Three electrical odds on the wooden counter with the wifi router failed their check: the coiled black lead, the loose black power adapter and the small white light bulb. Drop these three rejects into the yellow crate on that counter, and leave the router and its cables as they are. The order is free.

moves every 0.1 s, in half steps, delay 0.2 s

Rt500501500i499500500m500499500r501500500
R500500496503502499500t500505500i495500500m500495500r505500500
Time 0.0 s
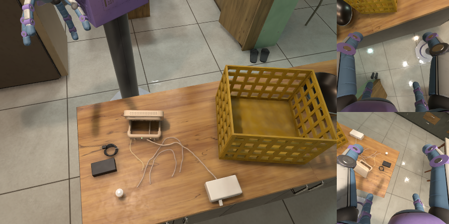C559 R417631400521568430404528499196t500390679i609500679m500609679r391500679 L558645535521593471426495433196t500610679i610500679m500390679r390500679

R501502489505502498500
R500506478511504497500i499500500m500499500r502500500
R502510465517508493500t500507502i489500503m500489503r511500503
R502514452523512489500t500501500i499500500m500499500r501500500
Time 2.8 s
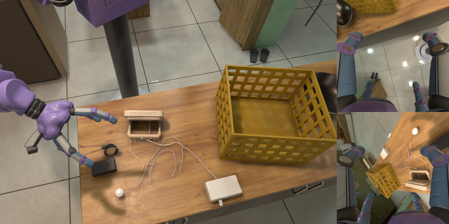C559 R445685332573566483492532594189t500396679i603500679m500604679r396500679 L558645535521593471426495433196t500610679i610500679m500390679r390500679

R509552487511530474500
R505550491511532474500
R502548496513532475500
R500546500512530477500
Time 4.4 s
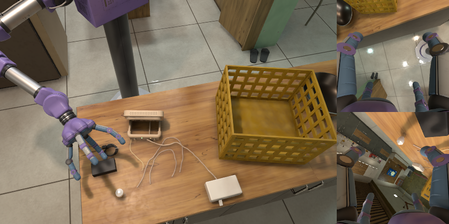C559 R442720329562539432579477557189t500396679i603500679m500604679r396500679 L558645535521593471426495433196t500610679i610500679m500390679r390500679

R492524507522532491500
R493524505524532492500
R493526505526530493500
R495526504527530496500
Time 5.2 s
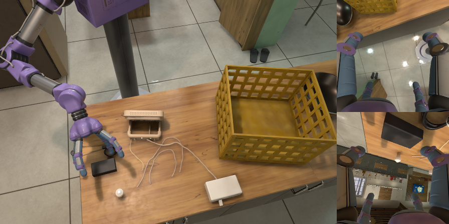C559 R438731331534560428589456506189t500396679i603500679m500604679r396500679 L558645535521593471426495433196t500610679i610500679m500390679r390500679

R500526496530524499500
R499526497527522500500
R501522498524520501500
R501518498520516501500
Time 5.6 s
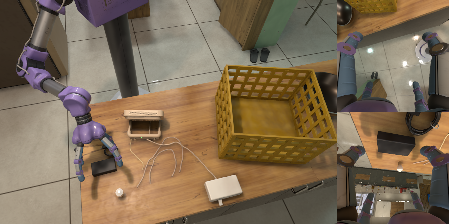C559 R438737331523574437588456480189t500396679i603500679m500604679r396500679 L558645535521593471426495433196t500610679i610500679m500390679r390500679

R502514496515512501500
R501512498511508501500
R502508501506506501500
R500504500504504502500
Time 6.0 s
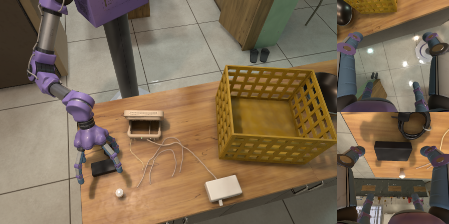C559 R438741331517582446585460465189t500396679i603500679m500604679r396500679 L558645535521593471426495433196t500610679i610500679m500390679r390500679

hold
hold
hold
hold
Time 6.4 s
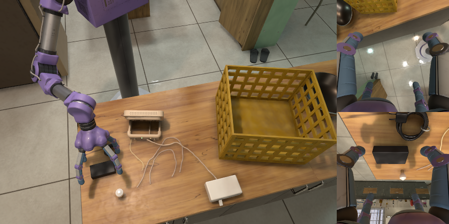C559 R438742331515584448584462462189t500396679i603500679m500604679r396500679 L558645535521593471426495433196t500610679i610500679m500390679r390500679

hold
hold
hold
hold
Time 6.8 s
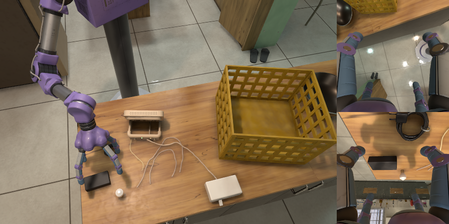C559 R438742331515584447584462462189t500396679i603500679m500604679r396500679 L558645535521593471426495433196t500610679i610500679m500390679r390500679

R498500495
R496500487500498500500
R491500478
R489500472500498500500
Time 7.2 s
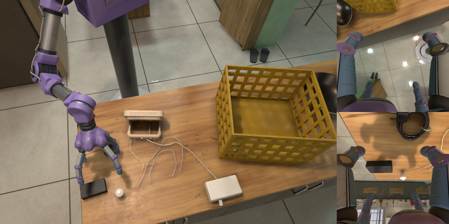C559 R438742330515584447584462462189t500396679i603500679m500604679r396500679 L558645535521593471426495433196t500610679i610500679m500390679r390500679

R486500466500498500500
R486500461500496500500
R488504458
R490510457500498500500
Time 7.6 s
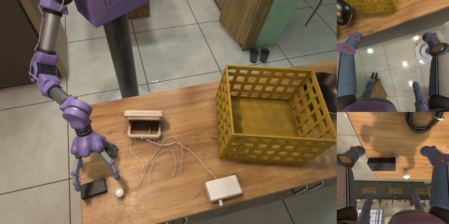C559 R435742324516584448585462464189t500396679i603500679m500604679r396500679 L558645535521593471426495433196t500610679i610500679m500390679r390500679

R498520456498498499500
R504528457498498499500
R507532463
R508528471
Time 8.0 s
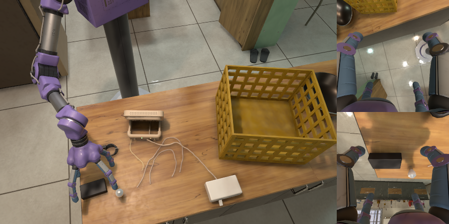C559 R434745314517584449586462466189t500396679i603500679m500604679r396500679 L558645535521593471426495433196t500610679i610500679m500390679r390500679

R507520481
R505512489
hold
hold
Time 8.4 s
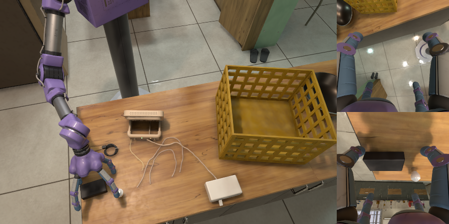C559 R436751309517584449586461466189t500396679i603500679m500604679r396500679 L558645535521593471426495433196t500610679i610500679m500390679r390500679

hold
R500496500
R500492500
R500482500
R499472497
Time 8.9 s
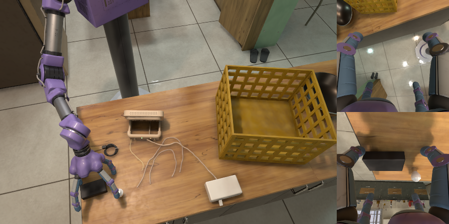C559 R436750309517584448586461466189t500396679i603500679m500604679r396500679 L558645535521593471426495433196t500610679i610500679m500390679r390500679

R497462492
R495460484
R490474470
R487492460500502500500
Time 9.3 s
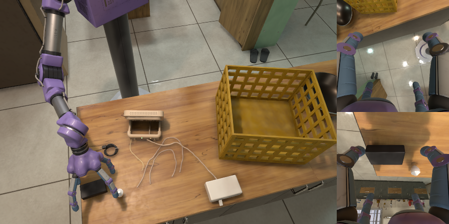C559 R435744307517584448586461466189t500396679i603500679m500604679r396500679 L558645535521593471426495433196t500610679i610500679m500390679r390500679

R489514465
R492526476
R496532487
R498530495
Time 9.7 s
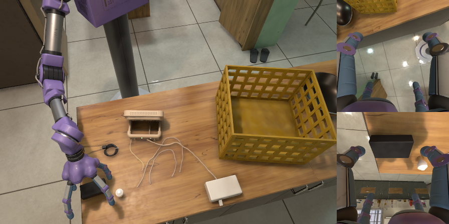C559 R433744300517584448585461465189t500396679i603500679m500604679r396500679 L558645535521593471426495433196t500610679i610500679m500390679r390500679

R498526499
R499520502
R500514500
R500508500
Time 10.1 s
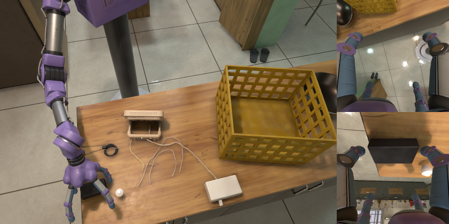C559 R432750299517584448585461465189t500396679i603500679m500604679r396500679 L558645535521593471426495433196t500610679i610500679m500390679r390500679

R500504500
hold
hold
hold
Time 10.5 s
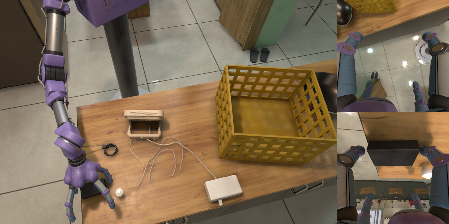C559 R432751299517584448585461465189t500396679i603500679m500604679r396500679 L558645535521593471426495433196t500610679i610500679m500390679r390500679

Rt500503500i496500501m500497501r503500501
R500502500t500508502i488500503m500488503r512500503
R500504500t500505500i495500500m500496500r505500500
R502506501t500508499i492500499m500493499r507500499
Rt500507498i495500498m500494498r506500498
R501504498t500507499i493500499m500491499r509500499
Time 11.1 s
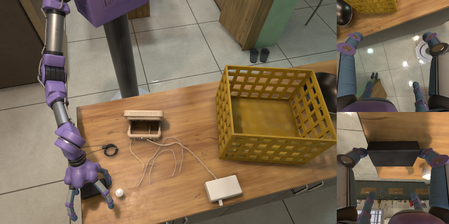C559 R432752299517584448585461465175t500402680i595500680m500597680r404500680 L558645535521593471426495433196t500610679i610500679m500390679r390500679

Rt500507500m500496500r504500500
R500504500i496500500m500495500r504500500
Rt500500501i492500501m500493501r507500501
Rt500505501i483500501m500484501r516500501
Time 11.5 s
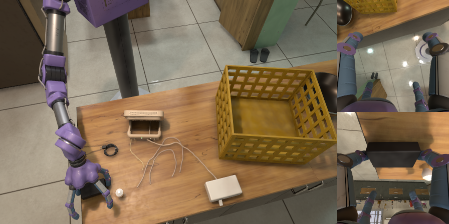C559 R433753299517584448585461465157t500412679i589500679m500589679r412500679 L558645535521593471426495433196t500610679i610500679m500390679r390500679

Rt500513501i473500500m500475500r526500500
Rt500519500i472499498m500473498r527500498
Ri478494498m500482498
R500498500t500526498i472487496m500482496r518500496
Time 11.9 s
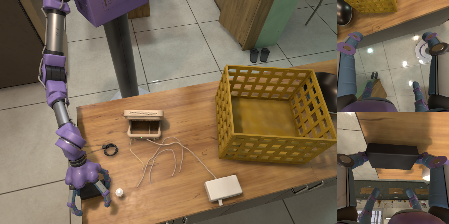C559 R433753299517584448585461465135t500414680i576506680m500568680r432500680 L558645535521593471426495433196t500610679i610500679m500390679r390500679

R500496500t500520499i481483498m500495499r505500499
Rt500515499i485482498m500503500r496500500
R500496500t500511500i489483499m500511502r488500502
R500496500t500517499i481480498m500502500r498500500
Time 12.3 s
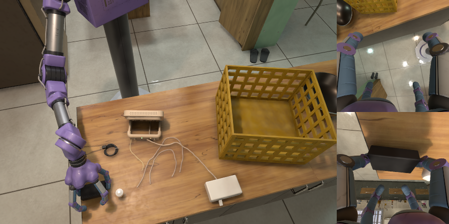C559 R433753299517584448585461465113t500419679i574511679m500551677r449500677 L558645535521593471426495433196t500610679i610500679m500390679r390500679

R500496500t500527497i469481495m500489497r512500497
R500496500t500526498i467481495m500486497r515500497
R500496500t500524498
R500496500i467479495m500496499r503500499
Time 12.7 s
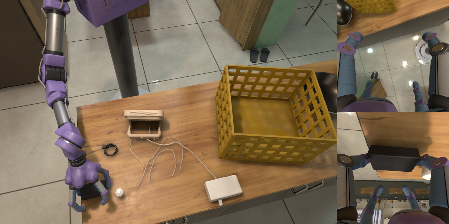C559 R433752299517584448585461465111t500420678i576510678m500551676r450500676 L558645535521593471426495433196t500610679i610500679m500390679r390500679

hold
Ri468477495
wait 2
R503492504
R506484510502498501500
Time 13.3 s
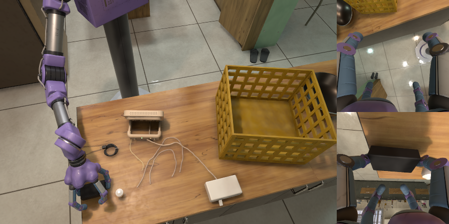C559 R433752299517584448585461465105t500420678i575510678m500544675r455500675 L558645535521593471426495433196t500610679i610500679m500390679r390500679

R511472519
R519462525503498499500
R531450532505496498500
R543442535505496498500
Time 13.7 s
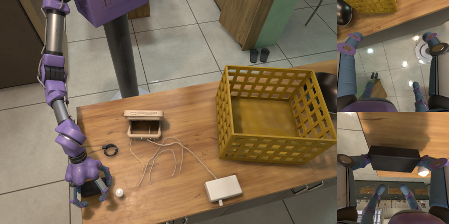C559 R434747302517584448586462466105t500420678i575510678m500544675r455500675 L558645535521593471426495433196t500610679i610500679m500390679r390500679

R559434539504496497500i469476495m500501500
R572430539503496495500
R584432538504496493500
R591438537504496493500
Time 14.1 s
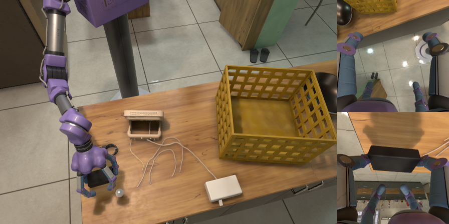C559 R445735310520585451586460467105t500420678i575510678m500545675r455500675 L558645535521593471426495433196t500610679i610500679m500390679r390500679

R595444535503496490500
R598448532503498490500
R599452530503498490500
R601454531502498492500
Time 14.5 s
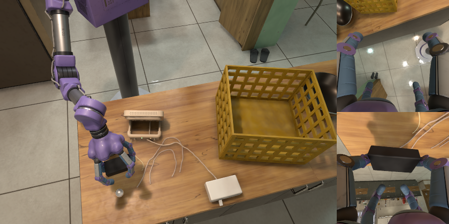C559 R464722317527584453584456469106t500420678i575510678m500545675r455500675 L558645535521593471426495433196t500610679i610500679m500390679r390500679

R598456532502498492500
R600456533503498490500
R600456533503498490500
R600456533503498490500
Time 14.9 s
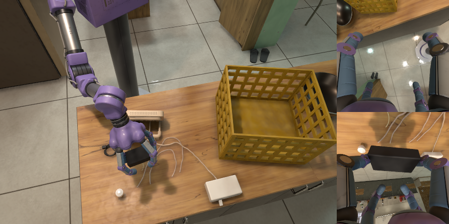C559 R485713324532583454581451469106t500420678i575510678m500545675r455500675 L558645535521593471426495433196t500610679i610500679m500390679r390500679

R600454533503498490500
R598456532503498490500
R600456533503498490500
R599456535503498490500
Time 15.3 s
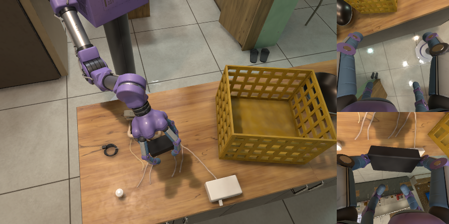C559 R506704331539581456578446469106t500420678i575510678m500545675r455500675 L558645535521593471426495432196t500610679i610500679m500390679r390500679

R598456537504498488500
R598456537504498488500
R598456537503498490500
R597456538503498490500i470477495
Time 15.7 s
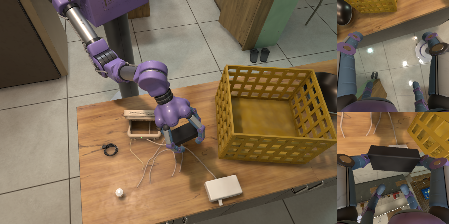C559 R528695338545579459575441469106t500420678i575510678m500545675r455500675 L558645535521593471426495433196t500610679i610500679m500390679r390500679

R596456540504498488500
R596456540504498488500
R596458540502498487500
R595458542502498487500
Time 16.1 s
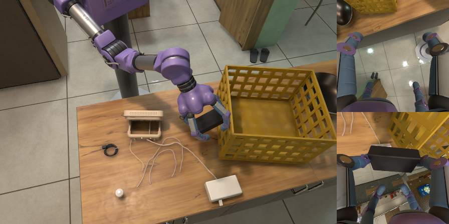C559 R549685346551577461570437468106t500420678i575510678m500545675r455500675 L558645535521593471426495433196t500610679i610500679m500390679r390500679

R596462545503496486500
R598466545503496486500
R599476548501498485500
R598482550502498483500
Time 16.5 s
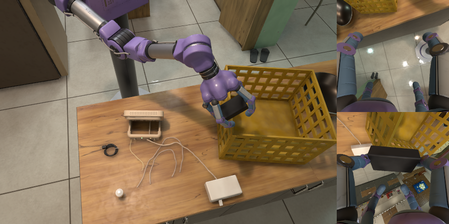C559 R569677355559573464565431468106t500420678i575510678m500545675r455500675 L558645535521593471426495433196t500610679i610500679m500390679r390500679

R597498552502496483500
R597512552501496480500
R592530553501496480500
R585544553499494479500
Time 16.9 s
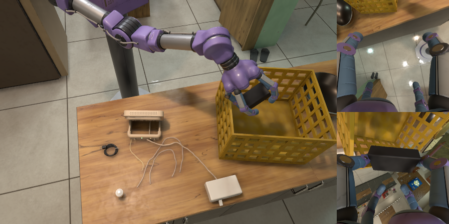C559 R591675366567566466558425468106t500420678i575510678m500545675r455500675 L558645535521593471426495433196t500610679i610500679m500390679r390500679

R574558549499494479500
R563570543499494479500
R550572539500494482500
R536570532499494484500
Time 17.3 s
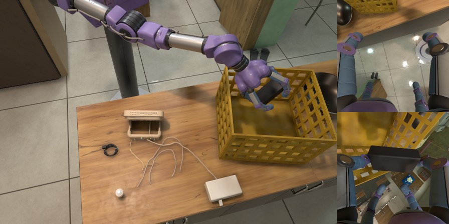C559 R608684377576556468548418470106t500420678i575510678m500545675r455500675 L558645535521593471426495433196t500610679i610500679m500390679r390500679

R525564526500496487500
R518560522499496488500t499523498i471477495
R512544515498498490500
R505538512499498493500
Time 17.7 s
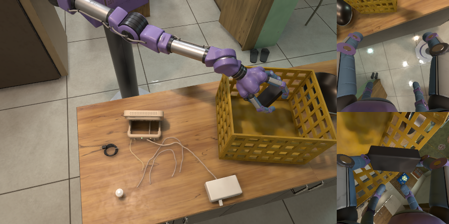C559 R616698384583548471541413473106t500420678i575510678m500545675r455500675 L558645535521593471426495433196t500610679i610500679m500390679r390500679

R504524506
R502518505501498498500
R501506503
hold
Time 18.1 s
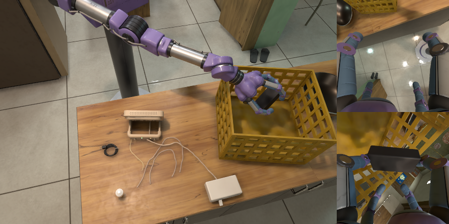C559 R617705386585544471537411474106t500420678i575510678m500545675r455500675 L558645535521593471426495433196t500610679i610500679m500390679r390500679

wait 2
Rt500512500i485489499
Rt500499500i500500501
Rt500498500i502500500m500502500r498500500
Rt500496500i504499500m500505500r495500500
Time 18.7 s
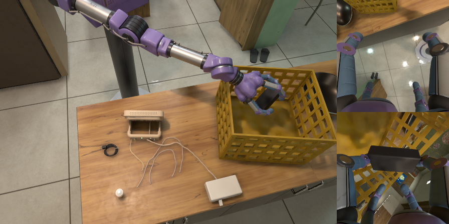C559 R617705387586544472537411474106t500420678i576510678m500545675r455500675 L558645535521593471426495433196t500610679i610500679m500390679r390500679

Rt500492500i510496500m500518502r482500502
Rt500479499i523495499m500541504r458500504
Rt500480500i522492500m500543504r457500504
Rt500491500i511494500m500532501r468500501
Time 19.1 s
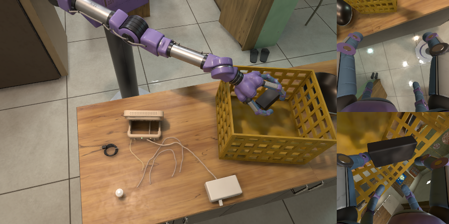C559 R617705387586544472537411474119t500414678i581509679m500552675r449500675 L558645535521593471426495433196t500610679i610500679m500390679r390500679

Rt500503500i500496500m500515499r485500499
Rt500507500i497498500m500506499r494500499
Rt500504500r497500500
Rt500502500i499499500
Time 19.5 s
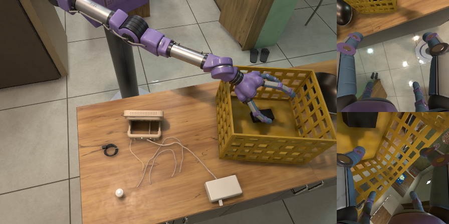C559 R617705387586544472537411474177t500398678i600502679m500594679r406500679 L558645535521593471426495433196t500610679i610500679m500390679r390500679

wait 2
R499496497
R499490497499500502500
R496476494500500504500
R495462493501500507500
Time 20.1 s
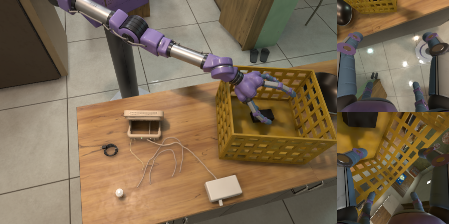C559 R617705386585544472537411474175t500402678i597500679m500597679r403500679 L558645535521593471426495433196t500610679i610500679m500390679r390500679

R486446488500500509500
R479434485501500512500
R468422479499500515500t500513500i488500500m500488500r512500500
R456412476498500517500
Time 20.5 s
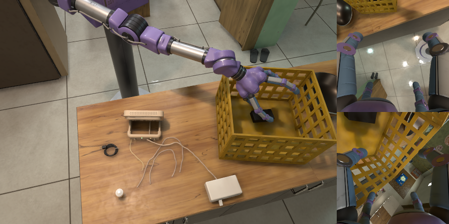C559 R615696384583548472542413474175t500402678i597500679m500597679r403500679 L558645535521593471426495433196t500610679i610500679m500390679r390500679

R439414474497500519500t500510500i488500500m500488500r512500500
R425424471499498520500t500504500i488500500m500488500r512500500
R414440470497498519500t500503500i488500500m500487500r512500500
R404456469495496518500t500505500i489500500m500495500r511500500
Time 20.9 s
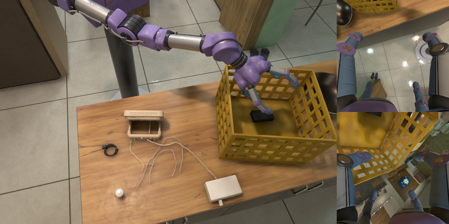C559 R604679379577558471552418475150t500415678i584500679m500584679r416500679 L558645535521593471426495433196t500610679i610500679m500390679r390500679

R398476471495496518500t500508500i495500500m500495500r505500500
R395490469496496516500t500509500i497500500m500497500r503500500
R394502471496496516500t500500501i495500500m500494500r505500500
R393512472496496516500t500510500i480500498m500479498r520500498
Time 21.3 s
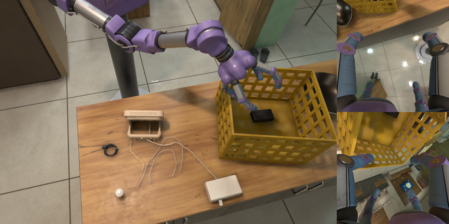C559 R584671373570566471562425479133t500422679i573500679m500574679r427500679 L558645535521593471426495433196t500610679i610500679m500390679r390500679

R394522475495496513500t500504500i494500500m500494500r505500500
R394528475495496513500t500516498i487500498m500486498r513500498
R394532475495496513500t500499500i511500501m500511501r489500501
R395532478496494512500
